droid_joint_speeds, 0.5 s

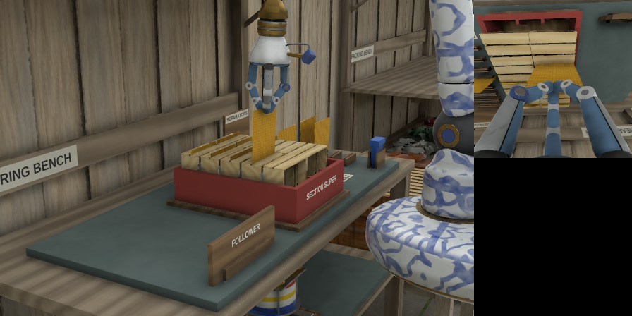R joints 17 5 40 100 -4 73 -34, 433 139 1109, 6 2 -100, 53 85 5, 0, tips 0 -7 146, 6 4 146, -8 5 147. Torso joints 506. Base. Camera -204 1318 1373, 50 -82 -27, -86 -51 -1

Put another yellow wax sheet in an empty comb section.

[-0.03, 0.03, 0.01, 0.03, -0.06, -0.03, 0.06, 1.00, 0.000, 0.000, 0.000, 0.000, 0.000, 0.000, 0.000, 0.000, 0.000, 0.000, 0.000, 0.000, 0.000]
